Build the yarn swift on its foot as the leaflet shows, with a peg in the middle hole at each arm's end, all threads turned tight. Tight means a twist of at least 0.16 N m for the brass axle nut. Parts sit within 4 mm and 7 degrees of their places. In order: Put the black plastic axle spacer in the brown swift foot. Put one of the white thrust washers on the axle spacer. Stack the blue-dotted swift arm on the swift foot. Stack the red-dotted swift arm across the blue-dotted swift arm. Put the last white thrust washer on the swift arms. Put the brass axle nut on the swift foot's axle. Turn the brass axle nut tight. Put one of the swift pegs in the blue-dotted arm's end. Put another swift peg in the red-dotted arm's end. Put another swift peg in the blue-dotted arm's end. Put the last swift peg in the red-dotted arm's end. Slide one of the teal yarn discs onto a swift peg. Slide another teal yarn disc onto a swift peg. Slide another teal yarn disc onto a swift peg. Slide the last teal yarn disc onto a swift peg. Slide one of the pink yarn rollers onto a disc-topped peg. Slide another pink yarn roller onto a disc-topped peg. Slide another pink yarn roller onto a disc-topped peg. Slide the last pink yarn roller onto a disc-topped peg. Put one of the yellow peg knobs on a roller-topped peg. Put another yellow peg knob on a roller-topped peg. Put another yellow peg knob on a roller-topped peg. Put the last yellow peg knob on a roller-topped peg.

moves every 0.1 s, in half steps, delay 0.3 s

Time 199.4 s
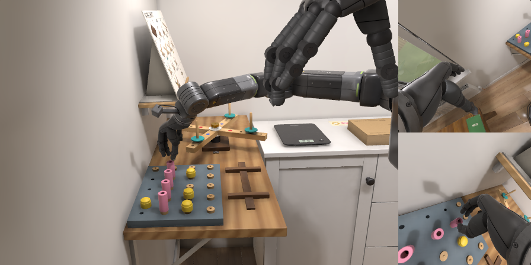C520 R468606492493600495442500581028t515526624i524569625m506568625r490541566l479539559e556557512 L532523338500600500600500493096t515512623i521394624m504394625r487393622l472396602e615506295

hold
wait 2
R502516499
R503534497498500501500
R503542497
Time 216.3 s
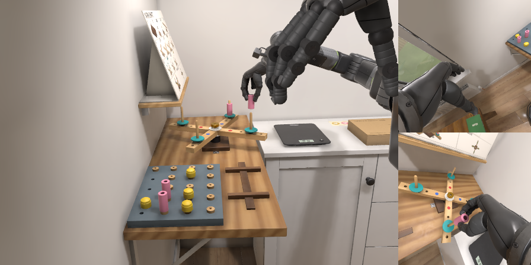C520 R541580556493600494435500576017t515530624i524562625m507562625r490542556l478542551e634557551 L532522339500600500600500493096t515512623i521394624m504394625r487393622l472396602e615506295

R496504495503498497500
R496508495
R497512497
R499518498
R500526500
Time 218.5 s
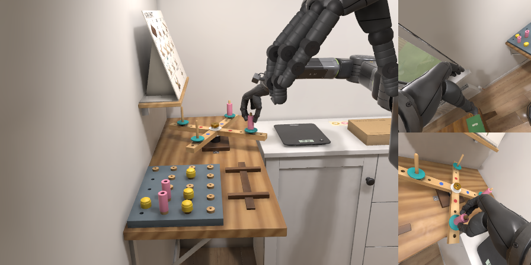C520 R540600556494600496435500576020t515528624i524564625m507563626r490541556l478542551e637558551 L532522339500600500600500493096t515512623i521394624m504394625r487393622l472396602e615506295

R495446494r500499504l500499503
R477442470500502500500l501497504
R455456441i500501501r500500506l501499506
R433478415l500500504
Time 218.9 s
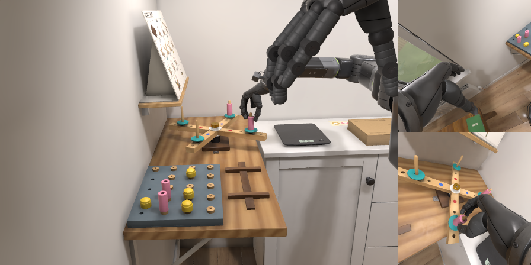C520 R540596556494600496435500576028t515525624i524568625m507568626r490541557l478541551e637557551 L532522339500600500600500493096t515512623i521394624m504394625r487393622l472396602e615506295

R423496403500502500500r500500504l500499503e398486497 Le502500499
R422508399l500500502e393482491
R423510400500502500500r500500502
R426514400500502500500l501500501
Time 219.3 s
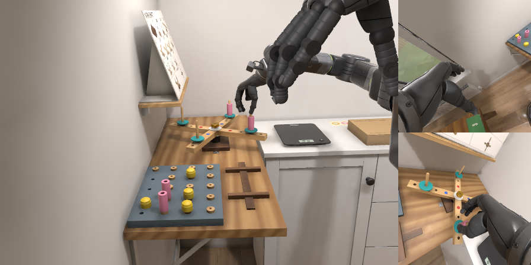C520 R531589544494600496436500576029t515525624i524569626m507569626r490540563l478540557e621556552 L532522339500600500600500493096t515512623i521394624m504394625r487393622l472396602e615506295

R426514400500504500500
R426512400
R423514400500504500500
R423514400
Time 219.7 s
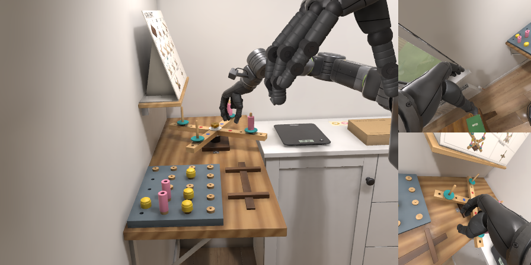C520 R518591526494600496437500577029t515525624i524569626m507569626r490540565l478539559e605554549 L532522339500600500600500493096t515512623i521394624m504394625r487393622l472396602e615506295

R423514400498504501500e399492434
R426514400
R427514402
R426516400498502501500
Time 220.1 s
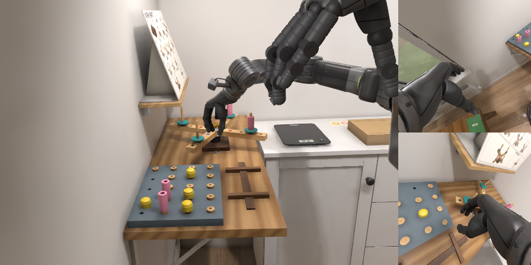C520 R501594504494600496439500579029t515525624i524569626m507569626r490540566l479539559e577552535 L532523338500600500600500493096t515512623i521394624m504394625r487393622l472396602e615506295

R426518403
R426520403500504503500
R428520403
R434522409
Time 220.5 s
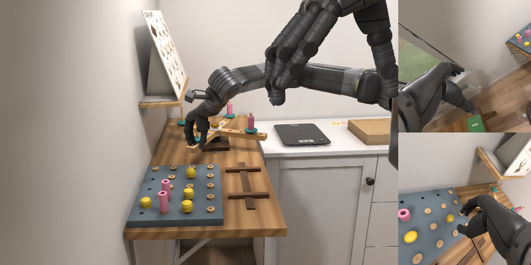C520 R486598485494600495440500580029t515525624i524569626m507569626r490540566l479539559e560553518 L532523338500600500600500493096t515512623i521394624m504394625r487393622l472396602e615506295

R444522425
R462524449
R477524470498502501500
R490516488
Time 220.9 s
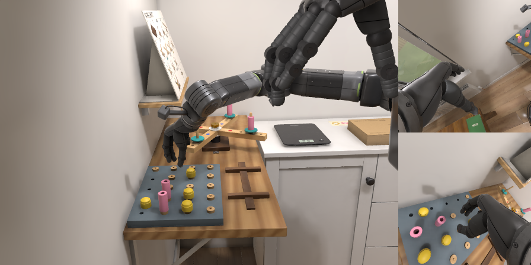C520 R473602468493600495441500581029t515525624i524569626m507569626r490540566l479539559e551554502 L531523338500600500600500493096t515512623i521394624m504394625r487393622l472396602e615506295

hold
hold
hold
hold
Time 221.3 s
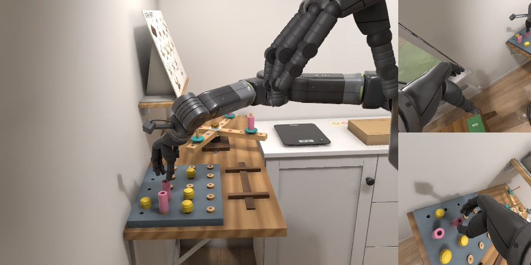C520 R467606460493600495442500582029t515525624i524569626m507569626r490540566l479539559e547557492 L531523338500600500600500493096t515512623i521394624m504394625r487393622l472396602e615506295

hold
R504496505
R505496506
hold
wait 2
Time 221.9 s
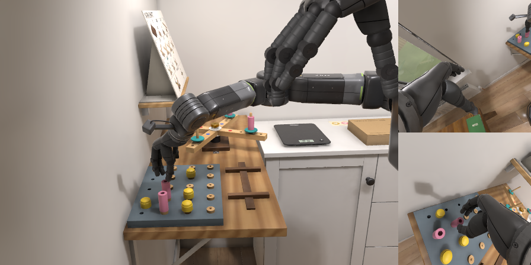C520 R467606460493600495442500581029t515525624i524569626m507569626r490540566l479539559e547557492 L531523338500600500600500493096t515512623i521394624m504394625r487393622l472396602e615506295

R504516502
R504534502
R503544503
R503536503t500503500i500496500m500497500
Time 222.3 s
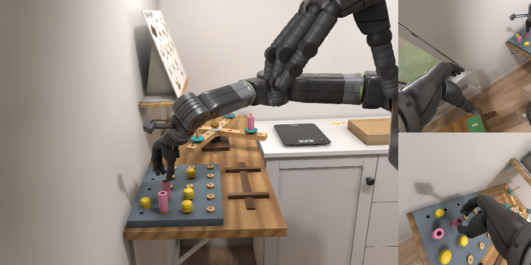C520 R467607460493600495442500582029t515525624i524569626m507569626r490540566l479539559e547557493 L531523338500600500600500493096t515512623i521394624m504394625r487393622l472396602e615506295

R501520502t500505500i500493500m500494500
R501508502t500505500
R501502502t500504500i500493500m500494500
Rt500499500i500498500m500494500
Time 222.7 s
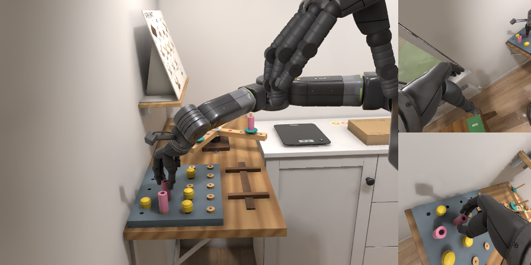C520 R468614460493600495442500582026t515526624i524567626m507568626r490540566l479539559e548560493 L531523338500600500600500493096t515512623i521394624m504394625r487393622l472396602e615506295

Rt500501500i500497499m500499500
Rt501507498i499496498m499498498
Rt501514497i499494498m499497498r500500497l500500498
Rt501513497
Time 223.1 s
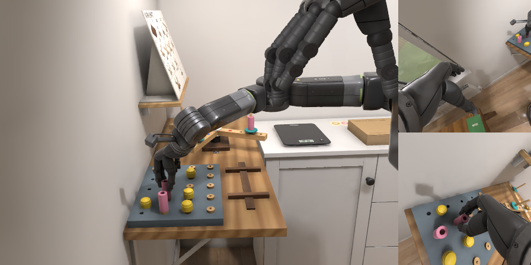C520 R467615460493600495442500582019t515527625i524561626m507561626r490540566l479539559e548561492 L532523338500600500600500493096t515512623i521394624m504394625r487393622l472396602e615506295

Rm500496498r500500497l501500497
R503488503i499493498m500495498r500500497l501501497
R503470503
R515448511r500500497l500500498
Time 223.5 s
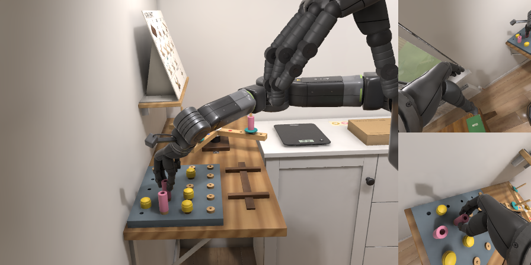C520 R468615460493600495442500582017t515530624i524561626m506562625r490540563l479539557e548561492 L532523338500600500600500493096t515512623i521394624m504394625r487393622l472396602e615506295

R535436528500502500500t501512497i498493498r500500497l500500498
R554434551500506500500l500500498
R567440572500508500500t501513496m500494498r500501497l500501498
R570448585500510500500t502514496i498492498
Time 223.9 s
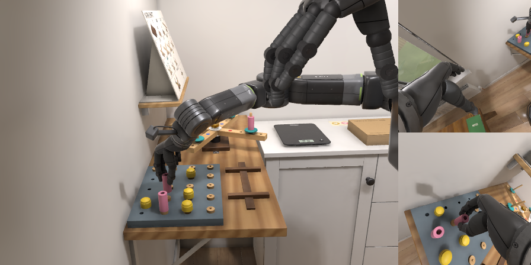C520 R470607462493600495442500582017t515530624i525561626m506562625r490540560l479539554e549557496 L531523338500600500600500493096t515512623i521394624m504394625r487393622l472396602e615506295

R568452595500510500500l500501499
R561456600500510497500i498491497r500501499l500501499
R553456605500512497500
R547458607499512498500
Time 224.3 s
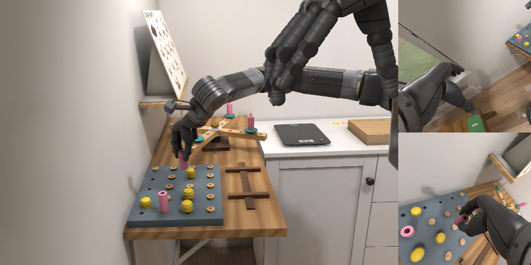C520 R481598475492600495447500585016t515530624i524561626m506562625r490541557l479540552e555552509 L532523338500600500600500492096t515512623i521394624m504394625r487393622l472396602e615506295

R538458609500512500500t501514496i499492497r499501499l500501500
R532460615500512500500
R522462615500512500500
R512464616500510500500
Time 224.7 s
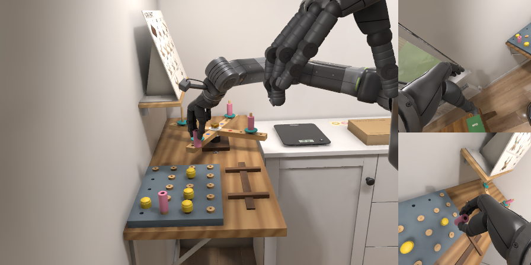C520 R492588499492600496454500589016t515530624i524561626m506562625r490542556l478541551e569549528 L532523338500600500600500493096t515512623i521394624m504394625r487393622l472396602e615506295

R502464617502510499500
R490470611502508499500
R478478598500506500500
R474488577501506502500
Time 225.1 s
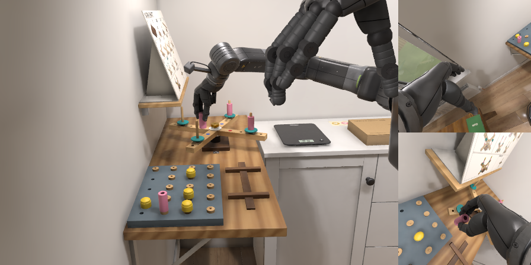C520 R495582519492600496460500592016t514530624i524560626m506562625r490542556l478542551e577547534 L532523338500600500600500493096t515512623i521394624m504394625r487393622l472396602e615506295

R476500552501504502500
R484508527
R492506509
R498500501
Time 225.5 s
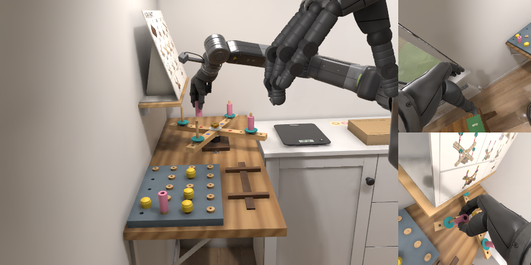C520 R491579537492600497464500593016t514530624i524560626m506562625r490542556l478542551e579546536 L532523339500600500600500493096t515512623i521394624m504394625r487393622l472396602e615506295

hold
hold
hold
hold
R500500497
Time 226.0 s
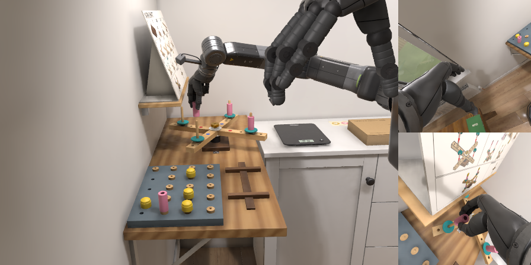C520 R489580539492600497465500594016t514530624i524560626m506562625r490542556l478542551e578547535 L532523338500600500600500493096t515512623i521394624m504394625r487393622l472396602e615506295

hold
R500498497
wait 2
R502498499
R500500497
R500502497
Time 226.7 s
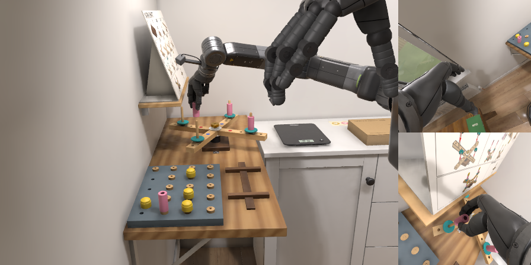C520 R489580539492600497465500594016t514530624i524560626m506562625r490542556l478542551e578547535 L532523338500600500600500493096t515512623i521394624m504394625r487393622l472396602e615506295

R500506497502500499500
R500510497
R502516499
R502524499
R503530500
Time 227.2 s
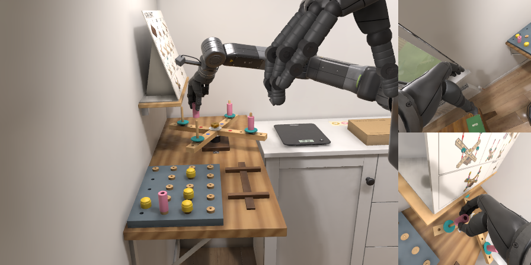C520 R489581538492600497465500594016t514530624i524560626m506562625r490542556l478542551e578547535 L532523338500600500600500493096t515512623i521394624m504394625r487393622l472396602e615506295

R501530502
R501522502
hold
R502502499
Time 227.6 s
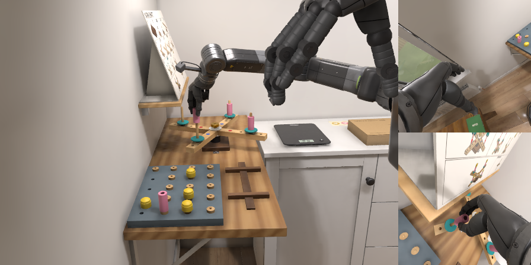C520 R489586538492600498465499594016t514530624i524560626m506562625r490542556l478542551e578549535 L532523338500600500600500493096t515512623i521394624m504394625r487393622l472396602e615506295

hold
hold
R500524500
R500548500
R502560499
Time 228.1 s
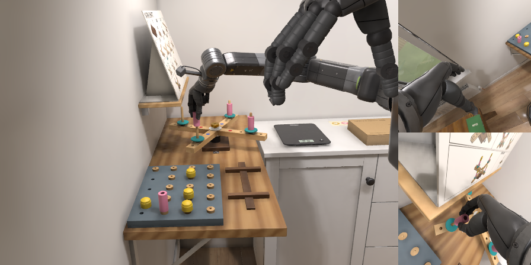C520 R489589538492600498465500594016t514530624i524560626m506562625r490542556l478542551e578550536 L532523338500600500600500493096t515512623i521394624m504394625r487393622l472396602e615506295

R504550499
R522530492500498500500
R542510485500494500500
R561498479500492500500t503514495m500493497r500501500
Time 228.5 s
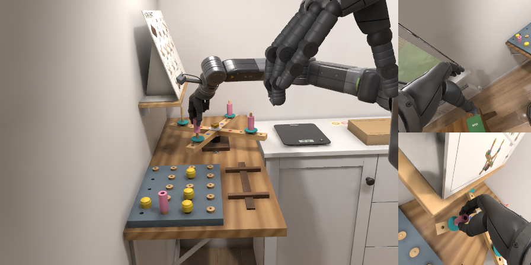C520 R489596538492600498465500594016t514530624i524560626m506562625r490542556l478542551e578553536 L532523338500600500600500493096t515512623i521394624m504394625r487393622l472396602e615506295

R568498481500492500500
R571498487500492500500
R569498494500492500500
R569498501499492498500
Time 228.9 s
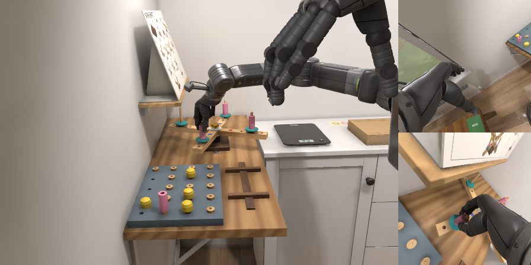C520 R497600536492600498461499592016t515530624i524560625m506562625r490543556l478542551e587555542 L532523338500600500600500493096t515512623i521394624m504394625r487393622l472396602e615506295

R569498507499490498500
R570498514499490498500
R567498520500492500500t501514496
R565498527500492500500
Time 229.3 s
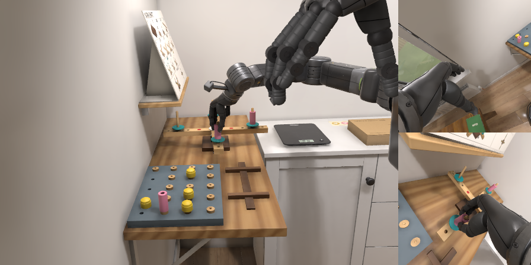C520 R509600535492600498457499590016t516530624i524561626m506561625r490543556l478542551e596556546 L532522338500600500600500493096t515512623i521394624m504394625r487393622l472396602e615506295

R561498532499492498500
R558498537499492498500
R555498543499492498500
R549498545500490500500
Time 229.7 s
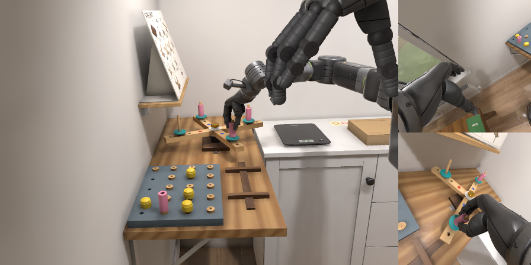C520 R523600538492600497451499587016t516530624i524561626m507561625r490543556l478542551e611557550 L532522339500600500600500493096t515512623i521394624m504394625r487393622l472396602e615506295

R543498547500490500500
R535500547500492500500
R527500540500494500500
R517498530
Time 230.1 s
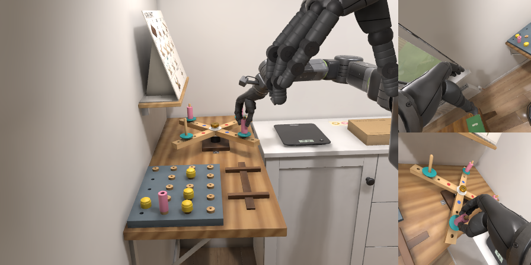C520 R535600548493600496445499584016t515530624i524560625m507561625r490543556l478542551e629558552 L532522339500600500600500493096t515512623i521394624m504394625r487393622l472396602e615506295

R510498521500498500500
R503498510
hold
hold
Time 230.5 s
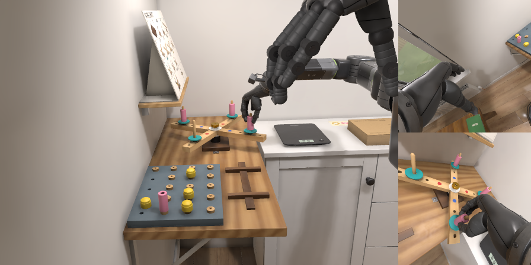C520 R540600555493600496442499582016t515530624i524560625m507561625r490543556l478542551e636558551 L532522339500600500600500493096t515512623i521394624m504394625r487393622l472396602e615506295

hold
hold
hold
R496500498t500514496
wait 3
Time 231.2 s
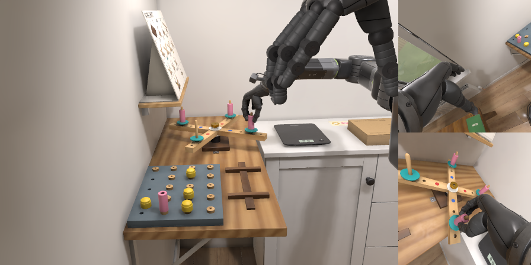C520 R540600556493600495442499582016t515530624i524560625m507561625r490543556l478542551e636558551 L532522339500600500600500493096t515512623i521394624m504394625r487393622l472396602e615506295

R499496498t501511497i498494498m500495498
Rt500504499i499498499m500498499
R497496500t500499500i500501500m500501500
R497496500t500499500m500501500
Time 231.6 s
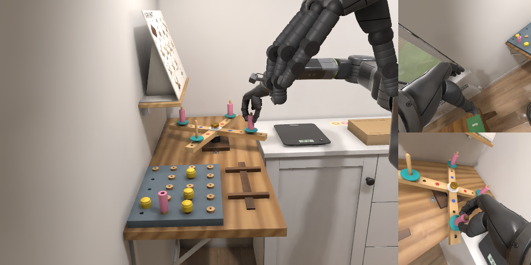C520 R540600556493600495442499582016t514530624i524560625m507562625r490543556l478542551e636558551 L532522339500600500600500493096t515512623i521394624m504394625r487393622l472396602e615506295

Rt500498500i500502500m500502500
R499490498t500498500i500502500m500502500
R499472498t500496500i500506500m500505500r500499501l500499501
R498450494i500506500r500500503l500500503
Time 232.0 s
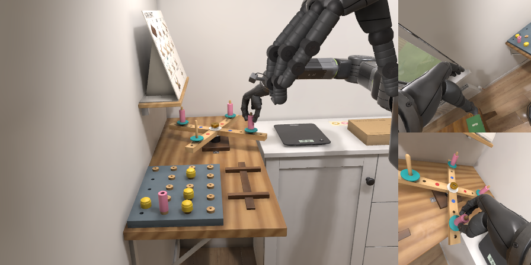C520 R540600556493600495442499582020t514528624i524562626m507563625r490543556l478542551e636558551 L532522339500600500600500493096t515512623i521394624m504394625r487393622l472396602e615506295

R482444473t501499500r500499504l500499504
R466450448r500497505l501498506
R447472422r500498506l501498504
R438492408
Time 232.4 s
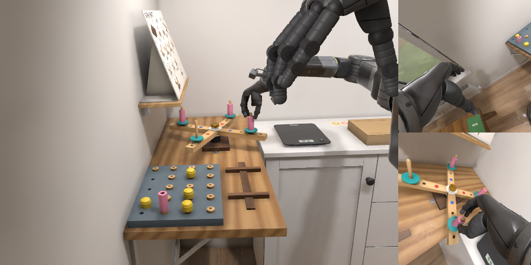C520 R540595556493600496442499582028t514525624i524567625m507567625r490542557l478542552e635558551 L532522339500600500600500493096t515512623i521394624m504394625r487393622l472396602e615506295

R434506401r500501503l500500502e405486497
R434508401r500500502e400482488
R436508403
R434510401l501499501
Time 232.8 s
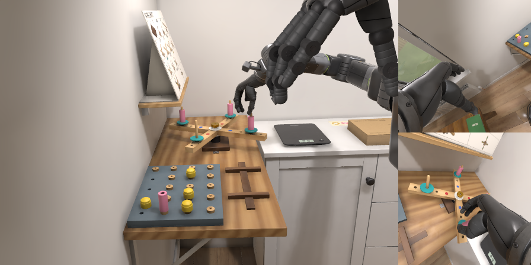C520 R530589540493600496442499582029t515525624i524569625m507568625r490540564l478540558e618556551 L532522339500600500600500493096t515512623i521394624m504394625r487393622l472396602e615506295

R436510403
R434510401
R437512401
R437512401
